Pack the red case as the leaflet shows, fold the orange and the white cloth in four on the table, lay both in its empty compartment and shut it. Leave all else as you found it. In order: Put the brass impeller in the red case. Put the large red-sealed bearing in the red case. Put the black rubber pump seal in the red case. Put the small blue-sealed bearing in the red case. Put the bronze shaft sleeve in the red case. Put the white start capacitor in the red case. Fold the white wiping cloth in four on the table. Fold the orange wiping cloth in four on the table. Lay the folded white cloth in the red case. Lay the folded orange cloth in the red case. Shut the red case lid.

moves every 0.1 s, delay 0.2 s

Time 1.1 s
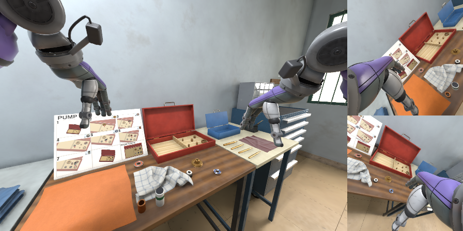C513 R561531327500600500488500599096t515488623i521606624m504606625r487607622e612526264 L449518324500600500512500401096t515512623i521394624m504394625r487393622e400509261 E492513

hold
B501499501
B502496502
B505492505
B508488508
B510484510
B512481512
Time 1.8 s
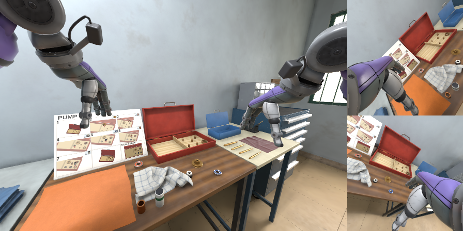C513 R561531327500600500488500599096t515488623i521606624m504606625r487607622e612526265 L449518324500600500512500401096t515512623i521394624m504394625r487393622e400509261 E492513

B515478514
B517474516
B518472518
B521469520
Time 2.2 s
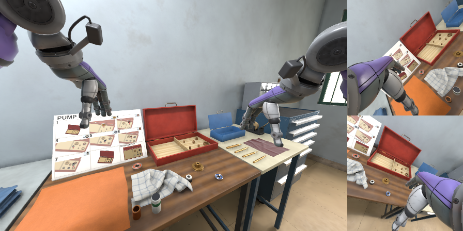C513 R561531327500600500488500599096t515488623i521606624m504606625r487607622e612526265 L449518324500600500512500401096t515512623i521394624m504394625r487393622e400509261 E492513

B522467521
B523466522
B524465523
B524464523
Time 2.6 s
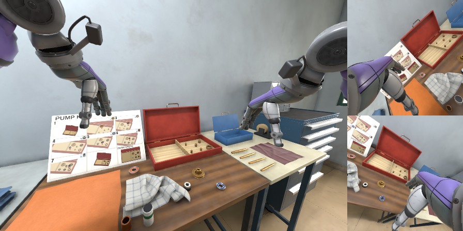C513 R561531327500600500488500599096t515488623i521606624m504606625r487607622e612526264 L449518324500600500512500401096t515512623i521394624m504394625r487393622e400509261 E492513

B525463524
B525462525
B524463524
B525463524
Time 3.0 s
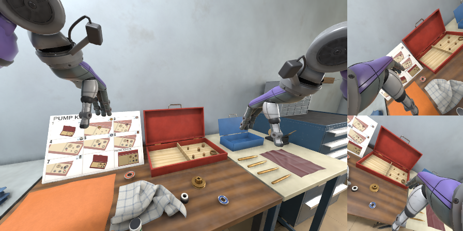C513 R561531327500600500488500599096t515488623i521606624m504606625r487607622e612526265 L449518324500600500512500401096t515512623i521394624m504394625r487393622e400509261 E492513

B524464523
B523465522
B522467521
B520470519
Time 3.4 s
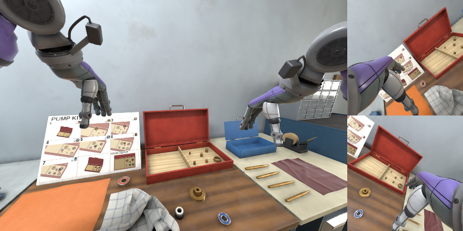C513 R561531327500600500488500599096t515488623i521606624m504606625r487607622e612526264 L449518324500600500512500401096t515512623i521394624m504394625r487393622e400509261 E492513

B518472518
B516475516
B514478514
B512482512
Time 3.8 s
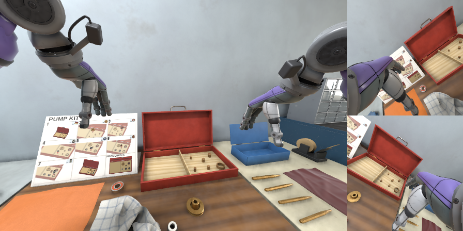C513 R561531327500600500488500599096t515488623i521606624m504606625r487607622e612526264 L449518324500600500512500401096t515512623i521394624m504394625r487393622e400509261 E492513

B510485509
B507489507
B505492505
hold
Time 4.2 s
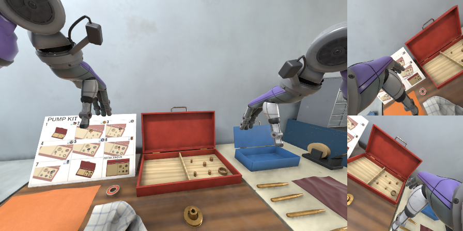C513 R561531327500600500488500599096t515488623i521606624m504606625r487607622e612526264 L449518324500600500512500401096t515512623i521394624m504394625r487393622e400509261 E492513

hold
hold
E502504
E509524
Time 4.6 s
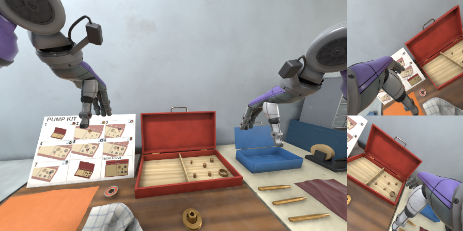C513 R561531327500600500488500599096t515488623i521606624m504606625r487607622e612526264 L449518324500600500512500401096t515512623i521394624m504394625r487393622e400509261 E492513

E520554
E530582
E535594
E532586
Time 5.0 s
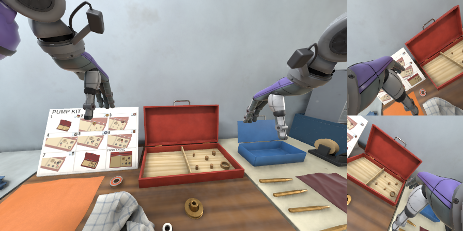C518 R564529325500600500491500600096t515488623i521606624m504606625r487607622e613524261 L452516326500600500509500400096t515512623i521394624m504394625r487393622e401506264 E494518

E522557
hold
hold
hold
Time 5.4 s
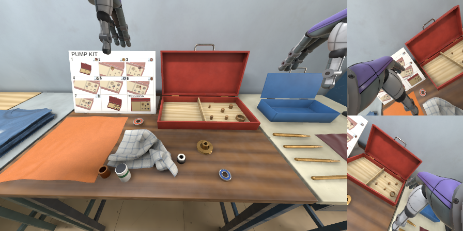C539 R577520318500600500504500600096t515488623i521606624m504606625r487607622e617515247 L466507334500600500496500400096t515512623i521394624m504394625r487393622e407498279 E502539

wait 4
Rr500499500
Ri501500500m501500500r500482501
Ri502500500r501452490
Ri502500500m502500500r502438461
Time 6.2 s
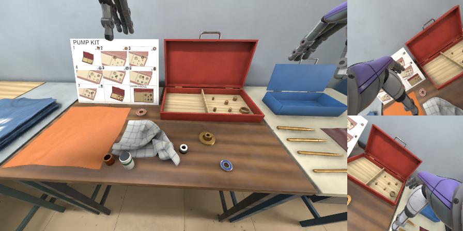C541 R579519317500600500506500600096t515488623i521606624m504606625r487606622e617514246 L467506334500600500494500400096t515512623i521394624m504394625r487393622e408497281 E503541

Rr502458450
Rr502484463
Rr501498481
Rr500500492
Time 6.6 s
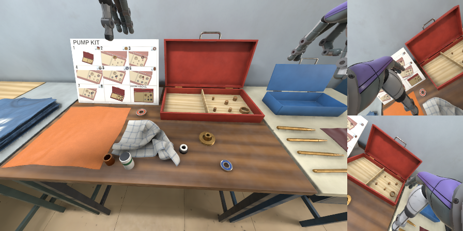C541 R579519317500600500506500600096t515488623i523605624m506606625r489542586e617514246 L467506334500600500494500400096t515512623i521394624m504394625r487393622e408497281 E503541

Rt500502501i500495501m500498500r500500495
Rt500507501i500489501m500492500
Rt500511501i501486501m500488500
Rt500512501i501488500m500488500
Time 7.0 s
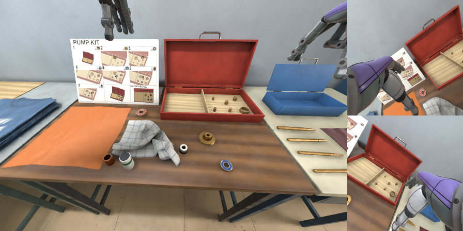C541 R579519317500600500506500600096t515488623i523604625m506606625r490540567e617514246 L467506334500600500494500400096t515512623i521394624m504394625r487393622e408497281 E503541

Rt500512500i500489500m500488500
Rt500512500i500489500m500488500
Rt500512500i500489500m500488500
Rt500512500i500488500m500488500
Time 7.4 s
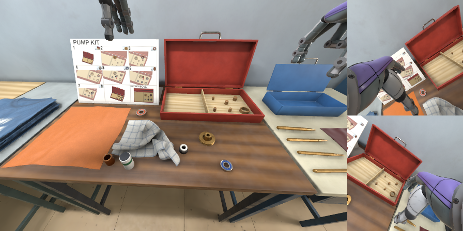C541 R579519317500600500506500600071t515502625i524587626m506591625r490540566e617514246 L467506334500600500494500400096t515512623i521394624m504394625r487393622e408497281 E503541

Rt500511500i500495500m500488500
Rt500509500i500495500m500495500
Rt500502500m500496500
Ri500499500m500499500
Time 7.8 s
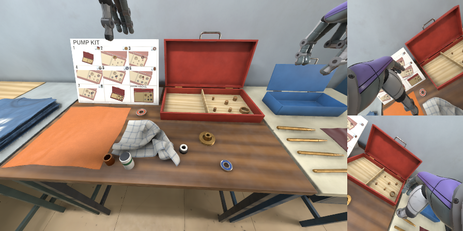C541 R579519317500600500506500600042t515517625i524574626m506575625r490540566e617514246 L467506334500600500494500400096t515512623i521394624m504394625r487393622e408497281 E503541

Rt500504499i500497499m500496499
Rt500502500i500499500m500499500
Rt500503500i500498500m500498500
Rt500499500i500501500m500501500
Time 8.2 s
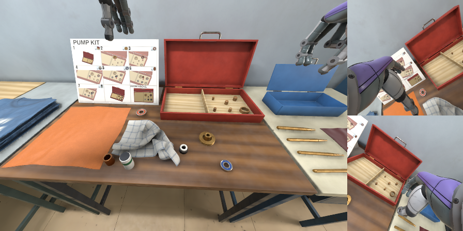C541 R579519317500600500506500600035t515521624i524571625m506571625r490540566e617514246 L467506334500600500494500400096t515512623i521394624m504394625r487393622e408497281 E503541

hold
Rt500499500
R499501500500500501500
R495502501500500503500
R488504502499500507500
R481506503499500511500
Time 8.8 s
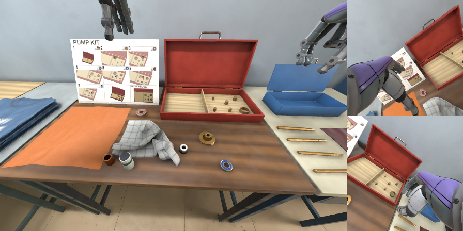C541 R578519317499600500506500600034t515522624i524571625m506571625r490540566e617514246 L467506334500600500494500400096t515512623i521394624m504394625r487393622e408497281 E503541

R476507504498501515500
R470507503497502520500e500501500
R463507503495503524500e500502501
R459505501493504528500e500505502
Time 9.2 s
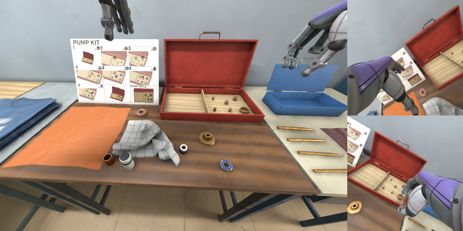C541 R570522318484599498506503600034t515522624i524571625m506571625r490540566e617516247 L467506334500600500494500400096t515512623i521394624m504394625r487393622e408497281 E503541

R455504500490506533500e500506502
R453500499486508537500e500506502
R453494498482509540500e500509503
R455489499477511543500e500510503
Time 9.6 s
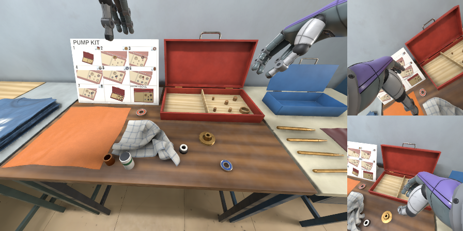C541 R551524319445583491509517598034t515522624i524571625m506571625r490540566e617517248 L467506334500600500494500400096t515512623i521394624m504394625r487393622e408497281 E503541

R459484502471514546500e500510503
R466480506465515547500e501510502
R475480511460516548500e501511501
R486482519455517549500e500511502
